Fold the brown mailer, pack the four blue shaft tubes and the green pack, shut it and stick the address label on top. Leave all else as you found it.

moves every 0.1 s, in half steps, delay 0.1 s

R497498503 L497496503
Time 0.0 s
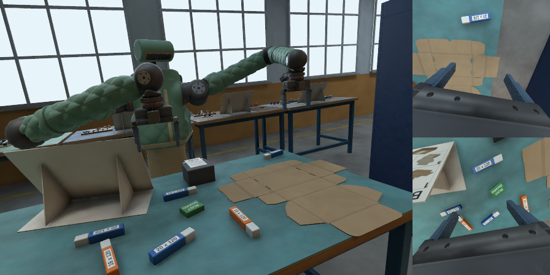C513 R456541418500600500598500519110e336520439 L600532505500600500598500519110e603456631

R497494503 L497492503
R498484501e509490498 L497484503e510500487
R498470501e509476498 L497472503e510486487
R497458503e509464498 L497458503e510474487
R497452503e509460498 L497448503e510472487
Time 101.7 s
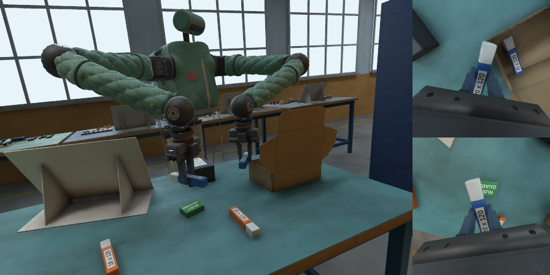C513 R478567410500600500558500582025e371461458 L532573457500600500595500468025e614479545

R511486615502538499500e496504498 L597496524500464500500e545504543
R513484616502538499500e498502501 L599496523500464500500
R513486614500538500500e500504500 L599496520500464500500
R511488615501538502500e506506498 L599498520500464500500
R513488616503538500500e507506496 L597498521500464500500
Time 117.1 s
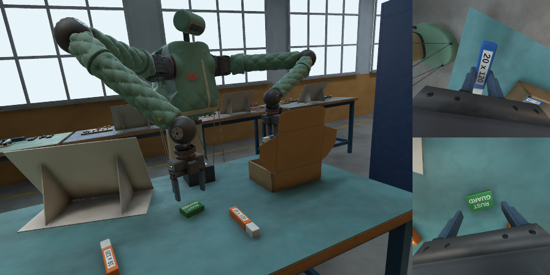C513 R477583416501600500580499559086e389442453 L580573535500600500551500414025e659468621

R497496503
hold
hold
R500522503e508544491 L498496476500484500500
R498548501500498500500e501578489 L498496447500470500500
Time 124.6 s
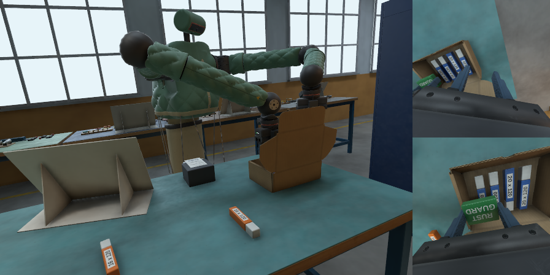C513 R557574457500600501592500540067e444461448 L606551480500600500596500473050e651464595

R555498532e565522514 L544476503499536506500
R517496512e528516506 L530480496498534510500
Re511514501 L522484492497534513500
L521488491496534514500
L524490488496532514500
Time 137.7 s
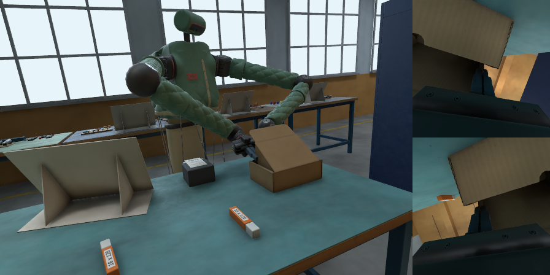C513 R544573462532532411595491531002e442484449 L591574481537532413590509542002e650506612

R497500503501498502500 L496498501
hold
hold
hold
hold
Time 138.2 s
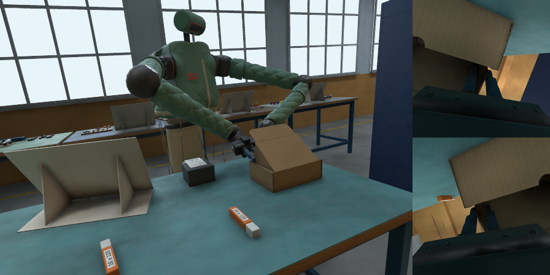C513 R544574462532532411595491531020e442486449 L591574481537532413591509542020e650506612

R495494512 L493492511
R487486534 L483484532
R479478551e507504502 L477478550e505500519
R477476557e510502502 L474476557e506498521
R483482545e510504502 L481482544e504498515
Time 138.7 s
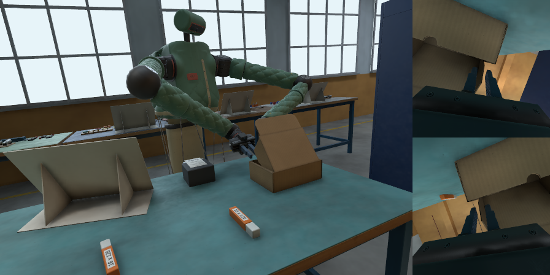C513 R541571470533533411595491531020e442486449 L587571488537533413591509541020e651506616

R489490522 L489492522
hold
L497498497
hold
R498498501
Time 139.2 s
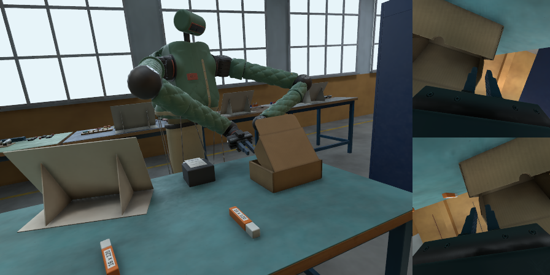C513 R540570474532533411595491531020e443487450 L586570492537533413591509541020e652505619

hold
R500496503
hold
R498498501
hold
hold
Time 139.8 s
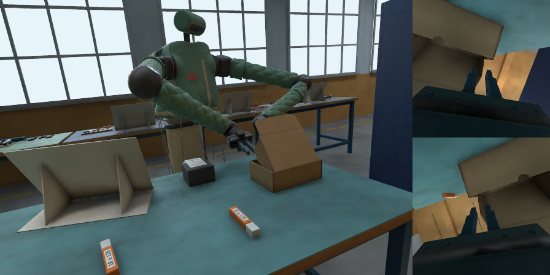C513 R540570474532533411595491531020e443487450 L586570492537533413591509541020e652505619

R459488495512496508500 L496478511508508491500
R422480487525494518500e402442482 L497458521516516482500
R404474478529492523500e371436484 L497446525519522476500
R414476474529492523505e358460495 L496448527519522476500
R442480470531494519500e380470502 L498452523519522476500
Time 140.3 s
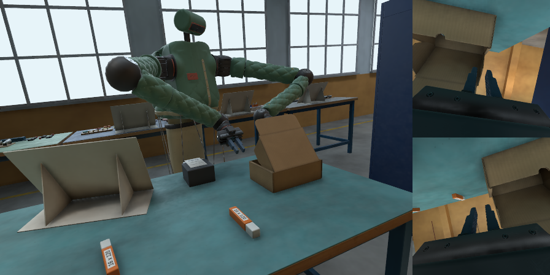C513 R526566471531550419594498535020e426478447 L586562496531538413595493531020e655496621

R467482463534496516511e410456504 L498452520521522478500
R489486455535498515500e444450504 L497452515521522478500
R501488450535500515517e464454504 L493452514521520478505
R506488451535500515500e477454501 L489452512521520478500
R508484450536500512514 L487448506519522476504
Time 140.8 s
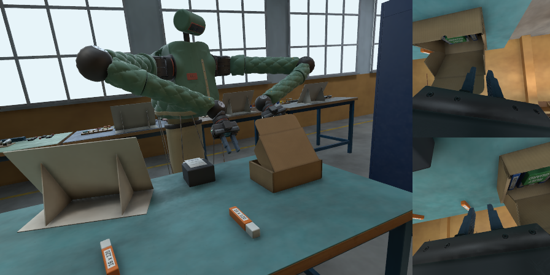C513 R520563459524576439593500537037e404467448 L585550500523548415595469509025e659478624

R509482451536500512500 L483450501519522476500e500420474
R512484451534502513506e501478502 L480450498521522478505e495416465
R517484455534500513500e523470497 L479450497521522478500e488412460
R521486459535500515507 L481454495521520478504
R535476458534500513500 L481448492519520476500
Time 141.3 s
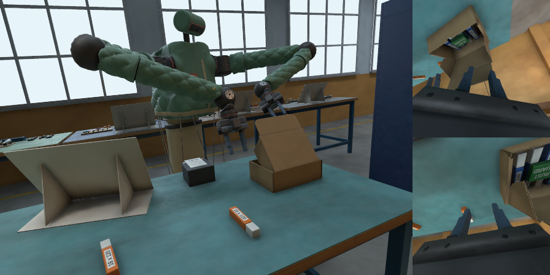C513 R524559446514593466593500537055e401458448 L581537500518558421586451483038e659457620

R547480459534500513506 L481454495521520478504
R562474462534500513500 L481452492521522478500
R573470466534500513507 L484456493521522478505e474424465
R581470472535500515500 L484464487519522476500e471430459
R584474483534500513504 L488476482521520478504e468438451
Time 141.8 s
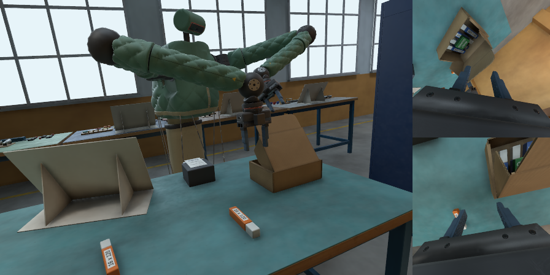C513 R539554436501600497593500537068e417455447 L576526498516568429568440458047e654435611

R591478500529500510500 L493486475521520478500e472458450
R595484518523500509504 L493496472519522476505e479482452
R599488535519500508500 L496506467519522476500e474484443
R596494548515500506500 L498512466521520478504e471488439
R594496552515500506500e620532526 L498514463519520479500e466486437
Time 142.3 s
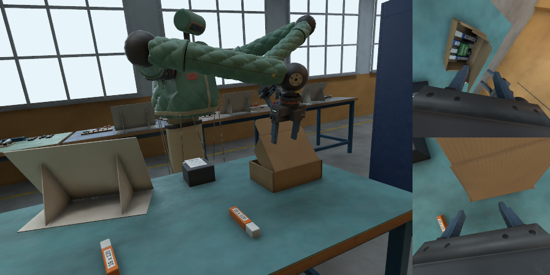C513 R564550439492597521593500536076e445460448 L575526489518577439545438436060e647423600

R590494550514500504500e619532532 L498514463518520478500e472498440
R557494531508500504500 L498506476511512485500e481504458
R519496513 Le494512479
hold
R496496501
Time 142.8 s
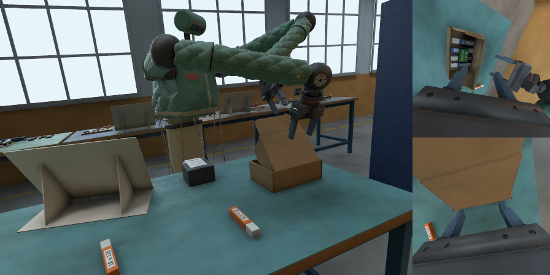C513 R580550447488595529593500537076e464463453 L575528483522581445530441425060e641421590

L496498501
hold
L499502498
R496498498 L497502500
R496498498
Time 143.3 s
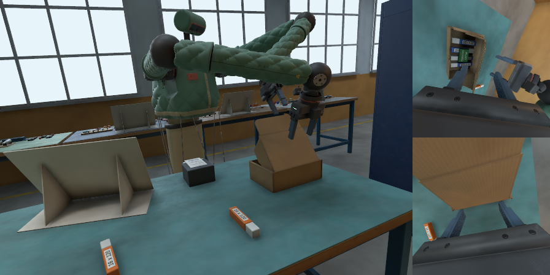C513 R580550446489595529593500537076e465463453 L575529483522581445530441425060e642421590

L497498503
hold
R497496503
L499506496500502500489
L504526483
L508540472500500500476
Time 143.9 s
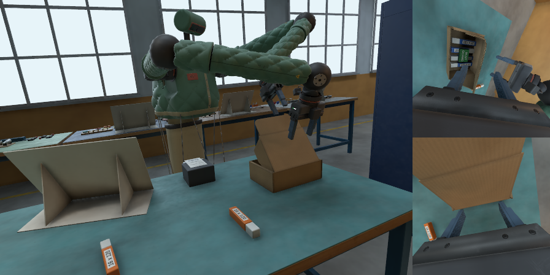C513 R580550446489595529593500537076e464463452 L575529483521581445529441425060e642422590

L509542470
L507532476e492528468
L502516490
hold
hold
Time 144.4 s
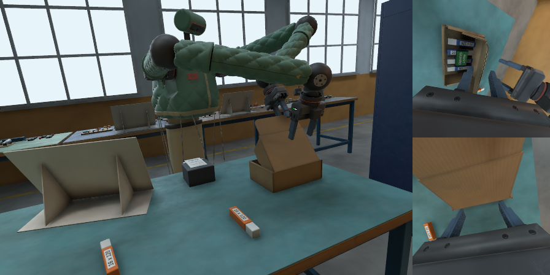C513 R580550446489595529593500537076e464463452 L577539476521581445530441425036e641428584

hold
L497498500500500500464
hold
hold
L498496501
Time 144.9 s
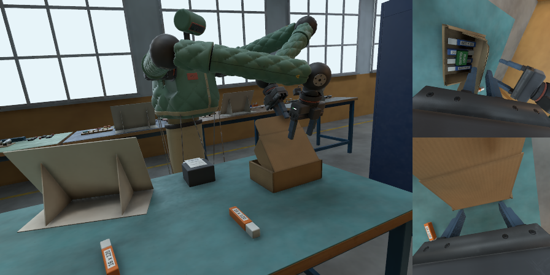C513 R580550446489595529593500537076e464463452 L577539477521581445530441425010e641428584

L497498503495500497500
L497502505482500491500
L495506509473500489500
L495508509469498487500
L496508508467500485500e513566497
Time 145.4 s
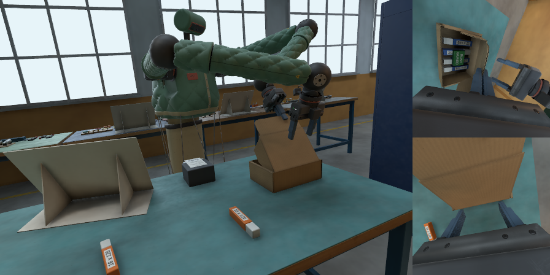C513 R579550446489595529593500537076e464463452 L577539477524573437527432432002e643433586

L495508507466500487500e506566492
L495510507465500485500
L495510504465500485500
L496510501465500485500e510602502
L496510501466500487500e513610510
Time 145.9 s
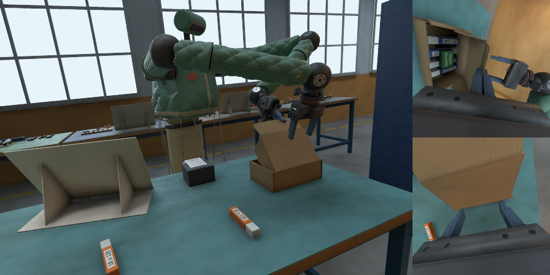C513 R580550446489595529593500537076e464463452 L576542479532546417517411458002e647454587

L497512503466500487500
L497512500466500487500
R494504508 L496514501465500485500
R491508520 L497512497467500485500e493580498
R485514533 L499512496467500485500e495588507
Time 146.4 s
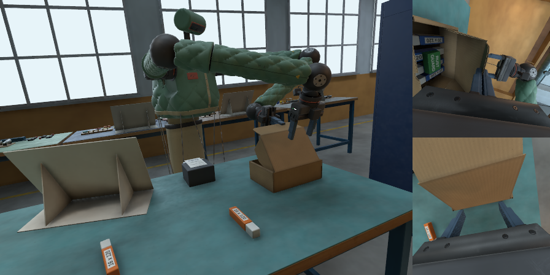C513 R579550447489595529593500537076e464463452 L576545480536517408507402484002e648471588

R485518538 L500512497467500485500
R485516535 L500512497469498487500
R487514529 L499512496469498487500
R490510519 L499512496467498488500e482568494
L501512494469498487500e480576501
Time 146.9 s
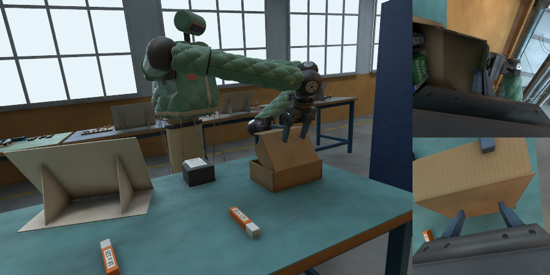C513 R577555455489595529593500537076e461465451 L576549479536485408494401514002e645489587

R495500504 L501512494480498491515e483556498
L500510497504498502508e496518501
R495500504 L499512498527498511521e506492508
R495498507 L498514501537500514500e512476511
R495500507499500498500 L498522501537500514514e509478508
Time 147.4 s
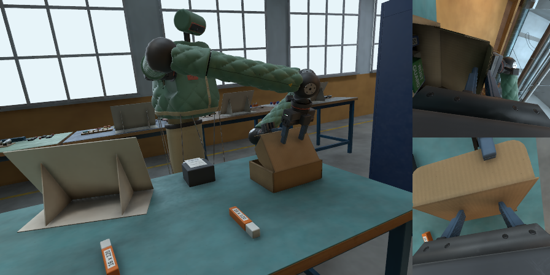C513 R576556456489595529593500537076e461466451 L577552478536478409492403521016e644497589

R495502507 L498524501537500514500e509474505
R495502507499500498500 L497522500538500515500e508474504
R496502508497500500500 L499518498538500515500e507472502
R495502509496500498500 L499518496537500514500e506468498
R493504511496500498500 L499518498538500515500e505460493
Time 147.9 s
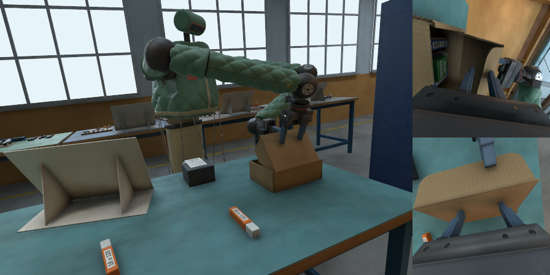C513 R575557458489596527593500537076e460466451 L577558479536512408504401489030e647490592

R492506512496500498500 L497520500538500515500e502462490
R491510518495500497500 L497522503538500515500e502464490
R491514520493500498500 L497524505535500515490e500464487
R489518522492500496500 L493528511535500515500e499466486
R489522522492500496500 L493530514537500514478
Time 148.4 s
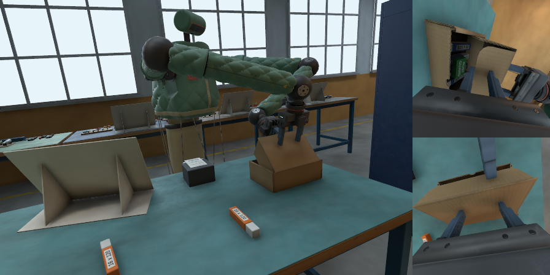C513 R574559461491597522593500537076e458465451 L576564480532546417517411458030e648481591

R489522522492500496500 L495526509536500512500
R491518518492500496500 L497522505530500512494
R491520515492500496500e510510502 L497522503520500509500
R492522512492500496500e510510502 L497526505512500505500
R495516509492500496500e510508502 L497524505e496510493
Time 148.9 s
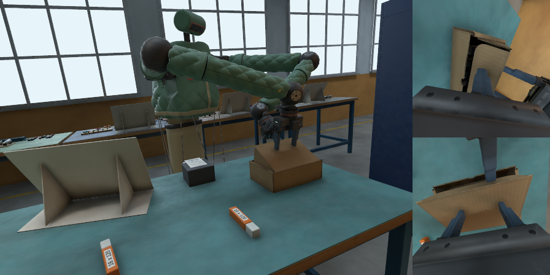C513 R572566466495599514593500537076e457465450 L575571483526570433526428435000e648475589

R494512508 L497518503e493508488
L497510500e494506489
Le495506491
L499498498
hold
